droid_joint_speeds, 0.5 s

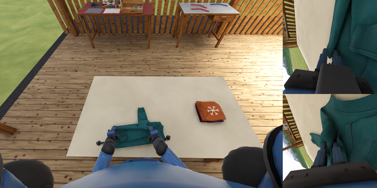R joints -32 -27 99 -31 -27 -50, 381 -88 40, 74 19 -64, -63 -16 -76, 20. L joints -10 -27 96 -26 -22 -58, 400 196 28, 77 3 -64, -64 -3 -77, 18. Torso joints 794. Base. Head -3 54. Camera 103 -4 910, 58 -3 -81, -5 -100 0

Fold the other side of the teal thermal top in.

[-0.07, -0.14, 0.22, 0.01, -0.13, 0.02, 0.72, -0.05, -0.12, 0.28, 0.16, -0.26, -0.14, 0.71, 0.000, 0.000, 0.000, 0.000, 0.00, 0.00]
